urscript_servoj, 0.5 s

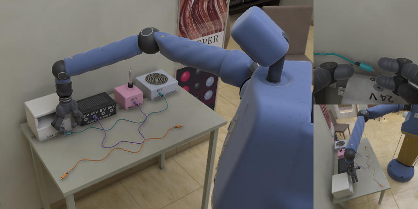R joints 90 25 -113 57 -69 12 64, 983 -296 46, 1 1 -100, 50 87 1, 35, tips 0 -30 159, 15 28 160, -15 28 160. Torso joints 733. Base. Camera 80 1024 1257, 26 -79 -56, -95 -32 2
servoj([1.5675, 0.4449, -1.9743, 0.9949, -1.2071, 0.2092, 1.1098])
rq_move(197)
set_thumb([0.000, -0.030, 0.159])
set_index([0.015, 0.028, 0.160])
set_middle([-0.015, 0.028, 0.160])
set_torso([0.733])
set_base([0.000, 0.000, 0.0000])

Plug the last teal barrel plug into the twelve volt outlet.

servoj([1.5526, 0.4733, -1.9758, 0.9999, -1.1918, 0.2011, 1.0892])
